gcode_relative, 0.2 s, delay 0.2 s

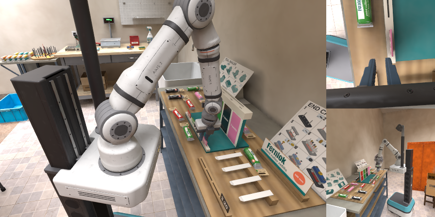R 364 287 912, -7 19 -98, 94 35 0, 18. Base. Camera 289 -429 1491, -15 85 -51, 98 18 -1

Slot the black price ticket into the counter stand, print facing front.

G91 G1 X12.0 Y-45.6 Z0.7
